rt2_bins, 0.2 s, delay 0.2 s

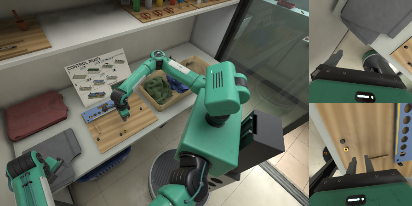R 522 6 935, 0 -1 -100, 84 -54 0, 26. L 584 444 1021, 1 0 -100, 0 -100 0, 110. Base. Camera 180 417 1752, 20 -59 -78, -91 -40 6

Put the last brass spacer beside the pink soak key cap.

0 122 136 116 128 128 128 195 128 128 128 128 128 128 0 128 128 128
